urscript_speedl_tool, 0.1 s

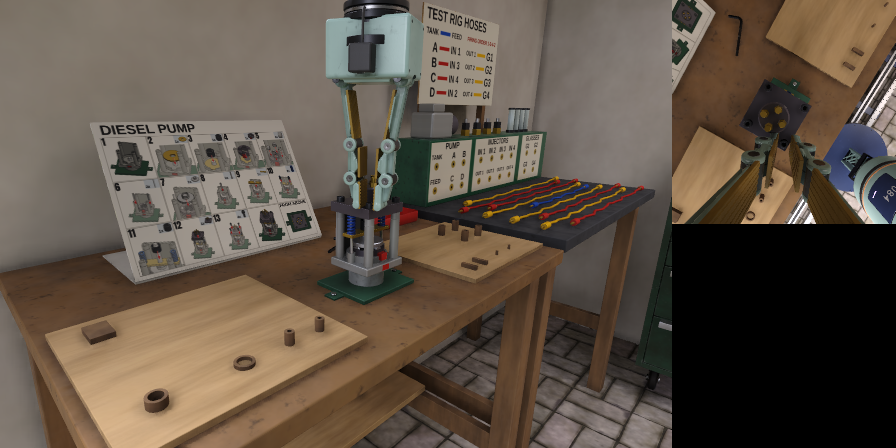R 53 123 636, 0 100 0, 91 0 -41, 19. Camera 283, 0 26 97, 100 -1 0

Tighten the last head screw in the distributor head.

speedl(in_tool([0.004, 0.003, -0.054, 0.00, 0.00, 0.08]), a=5)
rq_move(217)
